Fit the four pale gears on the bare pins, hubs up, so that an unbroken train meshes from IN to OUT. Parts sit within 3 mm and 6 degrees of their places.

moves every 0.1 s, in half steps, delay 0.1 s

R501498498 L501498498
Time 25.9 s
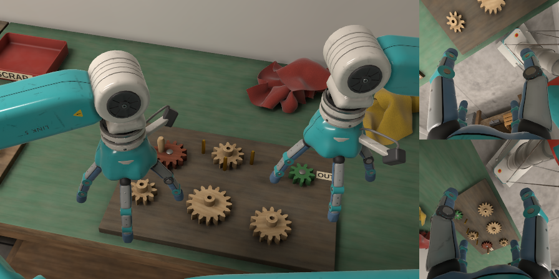C545 R546651381500600501400500494126t500427623i572500623m500572623r428500623e617610382 L473660376500600500600500507126t500573623i573500623m500427623r427500623e407618347

B502500494
B506500480
B510499463
L502498501 B511499456
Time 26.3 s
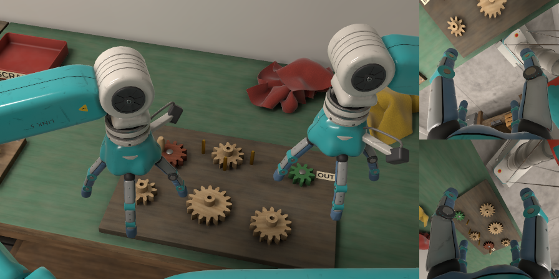C545 R548650382500600501400500497126t500427623i572500623m500572623r428500623e619610381 L476660380500600500600500503126t500573623i573500623m500427623r427500623e408618351

B510498464
B506496482
L496496495
hold
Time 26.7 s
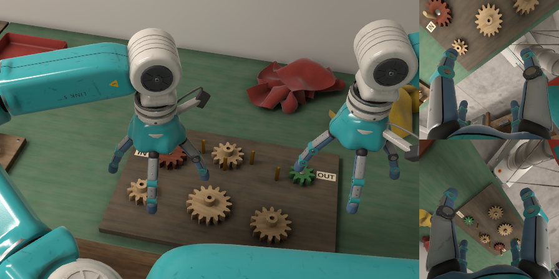C545 R555651385500600500400500506126t500427623i572500623m500572623r428500623e626610376 L483661390500600499600500494126t500573623i573500623m500427623r427500623e414618369

hold
hold
hold
hold
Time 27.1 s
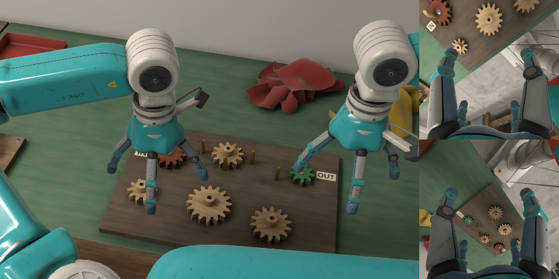C545 R555651385500600500400500506126t500427623i572500623m500572623r428500623e626610376 L482661389500600499600500495126t500573623i573500623m500427623r427500623e414618368

R499496495
hold
hold
R501498498 L502500504500498500500t500497500i497500500m500503500r503500500 B500500500
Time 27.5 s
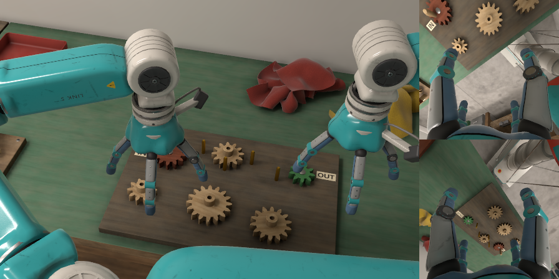C545 R555651385500600501400500506126t500427623i572500623m500572623r428500623e626610377 L482660389500600499600500495126t500573623i573500623m500427623r427500623e414618368

R505498496 L506500509500496500500t500489500i489500500m500511500r511500500
R508498495 L513504517500494500500t500488500i488500500m500512500r512500500
R510498495 L518508528500492500500t500489500i489500500m500511500r511500500
R513496494 L527512540500490500500t500493500i489500500m500511500r511500500
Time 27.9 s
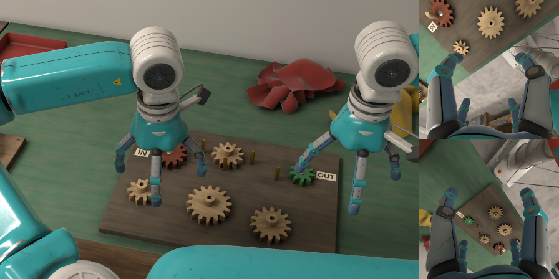C545 R556651384500600501400500506126t500427623i572500623m500572623r428500623e627610377 L484661391500600499600500497114t500564623i564500624m500436624r436500624e415618370

R516496493 L533516550500490500500t500494500i489500500m500511500r511500500
R517498492 L536518557503490499500t500495500i489500500m500511500r511500500
R518498490 L536520560503490499500t500495500i489500500m500511500r511500500
R520498491 L538520561500490500500t500494500i489500500m500511500r511500500
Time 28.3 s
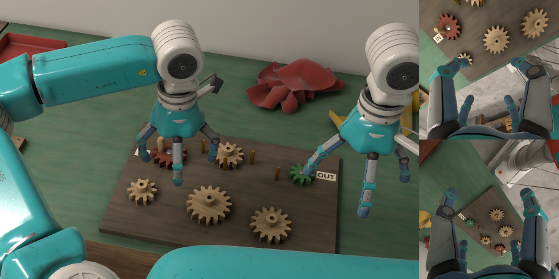C545 R559651383500600501400500506126t500427623i572500623m500572623r428500623e630610376 L490665402500600499600500505093t500555624i552500623m500448623r448500623e423621377

R520498491 L539520559500490500500t500492500i489500500m500511500r511500500
R521498489 L538522561501490498500t500491500i488500500m500512500r512500500
R521496489 L538522561503492499500t500491500i488500500m500512500r512500500
R520496491 L539522559502492501500t500492500i488500500m500512500r512500500
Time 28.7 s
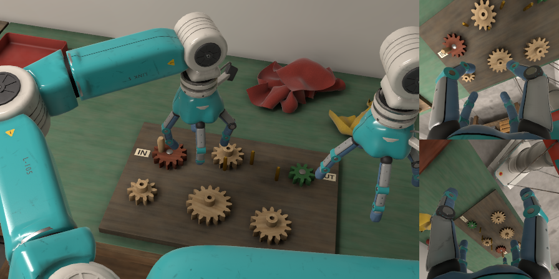C545 R563651382500600501400500506126t500427623i572500623m500572623r428500623e634611374 L498671416500600499599500513073t500547624i540500624m500460624r460500624e433625384

R520498491 L539524559500490500500t500489500i488500500m500512500r512500500
R519498493 L538526561501490498500t500488500i494500500m500506500r506500500
R516496493 L536528560503490499500t500487500i494500500m500506500r506500500
R512496491 L535528554503490499500t500495499i497500499m500503499r503500499
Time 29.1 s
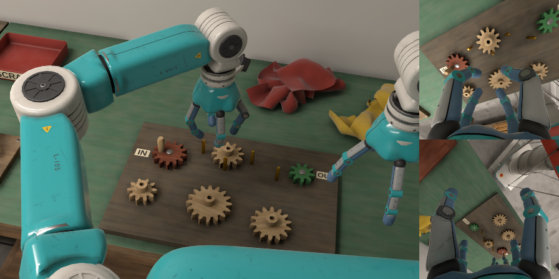C545 R568651380500600501400500506126t500427623i572500623m500572623r428500623e638611372 L506677431500600499598500520046t500533624i527500624m500473624r473500624e446628389

R511498493 L532528548501490498500t500492497i485500495m500515495r515500495
R508498495 L524526538500492500500t500496500i499500500m500501500r501500500
R505498496 L517524529502492501500t500492498i490500496m500510496r510500496
L513518517503490499500t500484494i482500490m500518490r518500490
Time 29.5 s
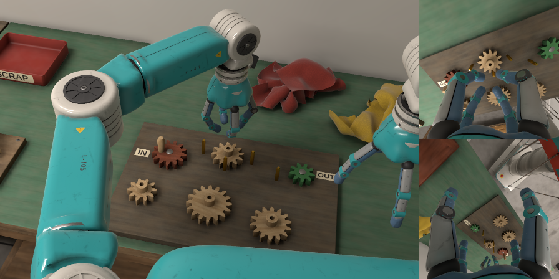C545 R570651379500600501400500506126t500427623i572500623m500572623r428500623e641611371 L512684441500600499596500527030t500525622i519500622m500481622r481500622e458632392

L506516509501490498500t500499500i501500500m500499500r499500500
L501510503500494500500i509500504m500491504r491500504
L501506498t500508504
L501502498
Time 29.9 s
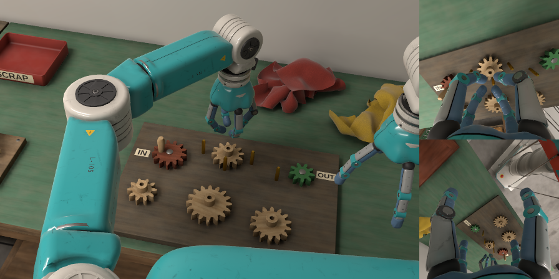C545 R570651379500600501400500506126t500427623i572500623m500572623r428500623e641611371 L513687443500600500595500532021t500520621i515500620m500485620r485500620e462634392

L501502498i504500501m500496501r496500501
hold
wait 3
R499496497
R500494496 L498494496
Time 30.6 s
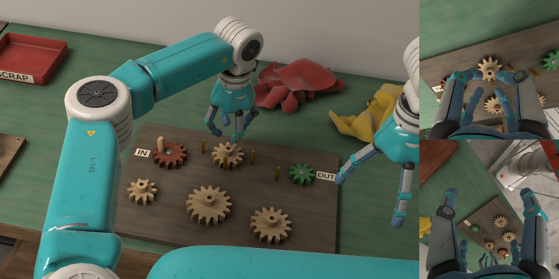C545 R570651379500600501400500506126t500427623i572500623m500572623r428500623e641611371 L514688443500600500595500532034t500524623i524500623m500476623r476500623e462635392

hold
L499494497
hold
hold
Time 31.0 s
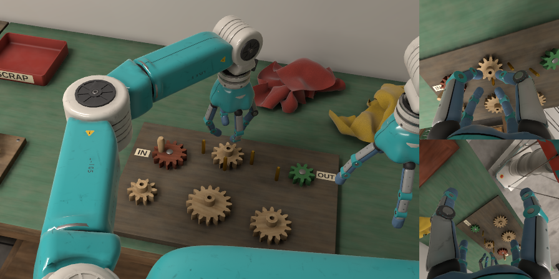C545 R570650379500600501400500506126t500427623i572500623m500572623r428500623e641611371 L513688443500600500595500532034t500524623i524500623m500476623r476500623e462634392

L500504496500498500500
L501512494
L500526493500498500500
L499536490500496500500
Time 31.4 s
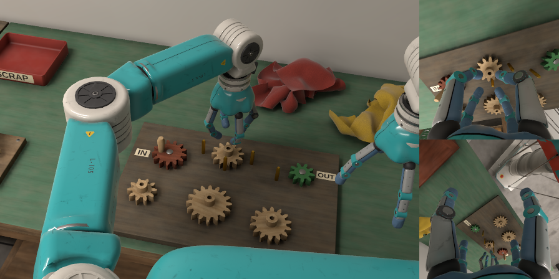C545 R570650379500600501400500506126t500427623i572500623m500572623r428500623e641611371 L514690442500600500594500533034t500524623i524500623m500476623r476500623e461635392

L500534493
L499526497500496500500
L501514498
L501508498i499500500m500501500r501500500
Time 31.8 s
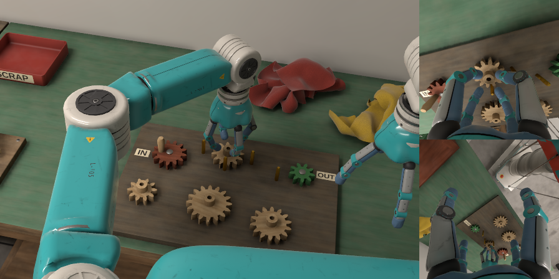C545 R570650379500600501400500506126t500427623i572500623m500572623r428500623e641611371 L514697441500600499593500536034t500524623i524500623m500476623r476500623e461639392

L498510499t500496499i494500498m500506498r506500498
L498514499t500497500i496500500m500504500r504500500
L499510497t500498500i496500499m500504499r504500499
L499504497t500495498i492500497m500508497r508500497
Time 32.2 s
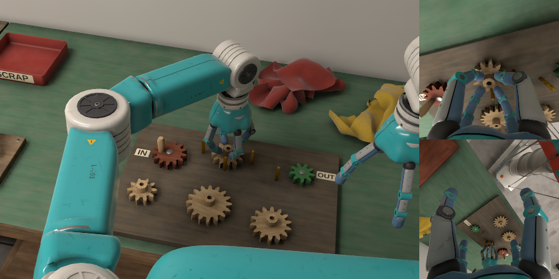C545 R570650379500600501400500506126t500427623i572500623m500572623r428500623e641611371 L514700442500600500593500536027t500521623i520500623m500480623r480500623e461641392

Lt500499499i498500499m500502499r502500499
Lt500495499i494500498m500506498r506500498
L501496498t500496499i494500498m500506498r506500498
Lt500493498i490500496m500510496r510500496
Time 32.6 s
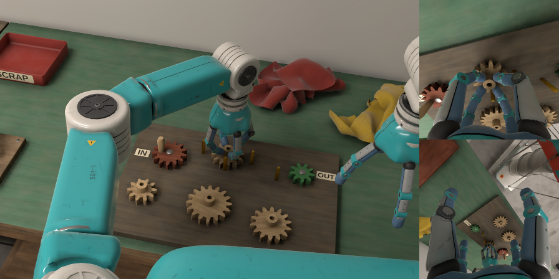C545 R570650379500600501400500506126t500427623i572500623m500572623r428500623e641611371 L513701441500600500593500536020t500518622i516500621m500484621r484500621e461641392

L501494498t500494497i489500495m500510495r511500495
L501484498
L499470497
L499448497
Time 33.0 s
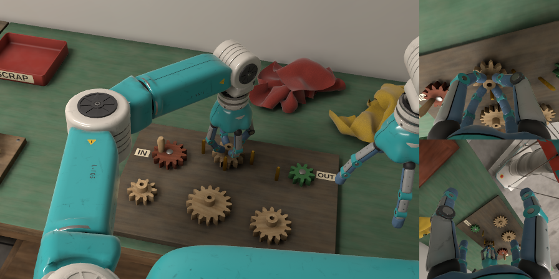C545 R570650379500600501400500506126t500427623i572500623m500572623r428500623e641611371 L514699441500600500593500536017t500516621i515500621m500485621r485500621e461641392

L502430497
L513426489500502500500
L532434478m500509496
L560452464500504500500
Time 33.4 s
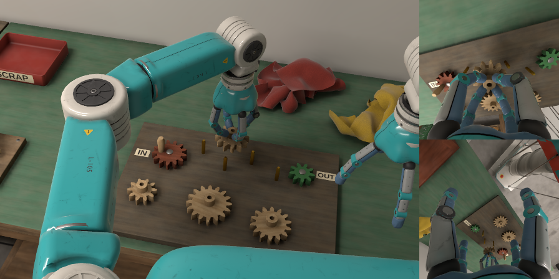C545 R570650379500600501400500506126t500427623i572500623m500572623r428500623e641611371 L516685440500600500594500535017t500516621i515500621m500485621r485500621e461634392

L581472451
L585498449500504500500
L578518454
L553530467500502500500
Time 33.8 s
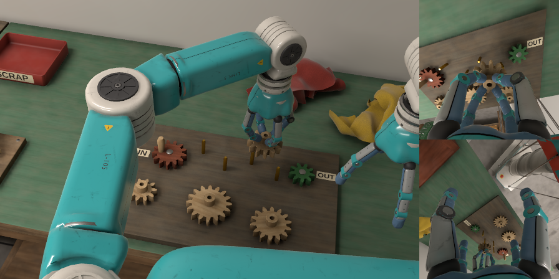C545 R570650379500600501400500506126t500427623i572500623m500572623r428500623e641611371 L532682431500600499595500533017t500516621i515500621m500485621r485500621e470631392

L530532481501502498500
L512528491501502498500
L502518497
L499506497
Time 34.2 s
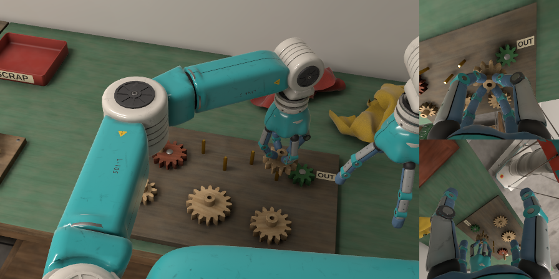C545 R570650379500600501400500506126t500427623i572500623m500572623r428500623e641611371 L539688428500600500595500532017t500516621i515500621m500485621r485500621e475634392

L499502497
hold
L500500500
hold
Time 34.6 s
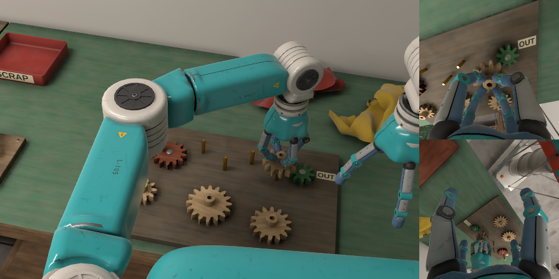C545 R570650379500600501400500506126t500427623i572500623m500572623r428500623e641611371 L539690428501600500595500531017t500516621i515500621m500485621r485500621e475635392

hold
L499496497
hold
hold
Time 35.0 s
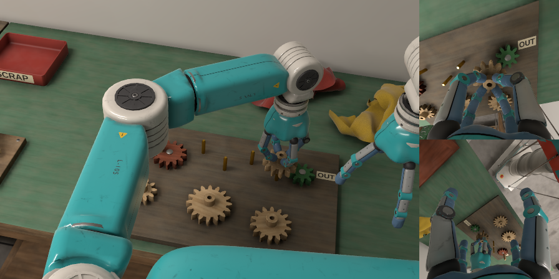C545 R570650379500600501400500506126t500427623i572500623m500572623r428500623e641611371 L539690428501600500595499531017t500516621i515500621m500485621r485500621e475635392

L498498499499500502500
L498498499501498503500
L499500497
L499504497
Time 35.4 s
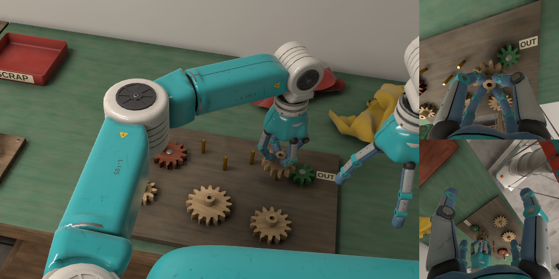C545 R570650379500600501400500506126t500427623i572500623m500572623r428500623e641611371 L538690428499600500595501532017t500516621i515500621m500485621r485500621e476635392

L499508497
L499510497
L501512498
L501514498
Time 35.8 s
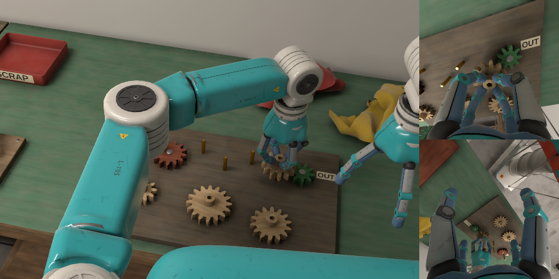C545 R570650379500600501400500506126t500427623i572500623m500572623r428500623e641611371 L538692428499600500595501532017t500516621i515500621m500485621r485500621e476636392

L499510497
L499506497
hold
hold
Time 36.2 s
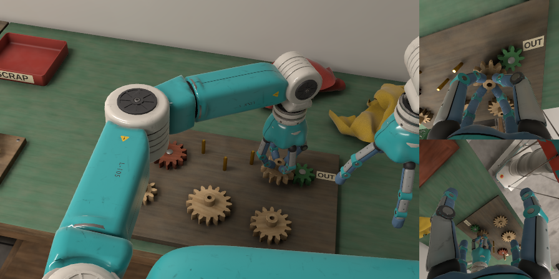C545 R570650379500600501400500506126t500427623i572500623m500572623r428500623e641611371 L538695428499600500595501532017t500516621i515500621m500485621r485500621e476638392

hold
L500500500
L498506499
L499510497
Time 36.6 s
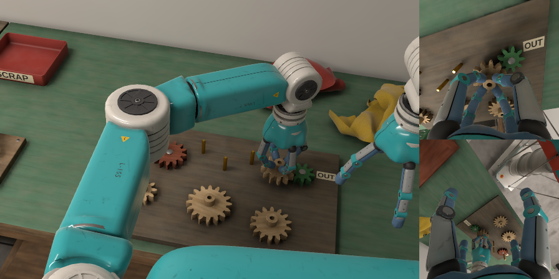C545 R570650379500600501400500506126t500427623i572500623m500572623r428500623e641611371 L538696428499600500595501532017t500516621i515500621m500485621r485500621e476638392

L499510497
L501510498
L501512498
L499510497
